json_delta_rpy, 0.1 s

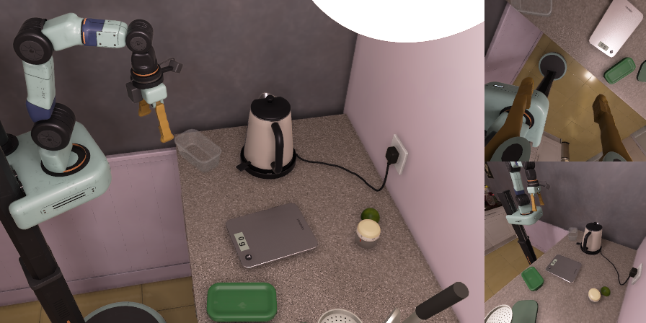R 258 -119 371, 1 -1 -100, -1 -100 1, 100. Camera -62 -942 1080, 41 59 -70, 82 -57 0

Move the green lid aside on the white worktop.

{"arm": {"position": {"x": 0.8, "y": -12.9, "z": -1.7}, "rotation": {"roll": -0.4, "pitch": -1.6, "yaw": -1.3}}}
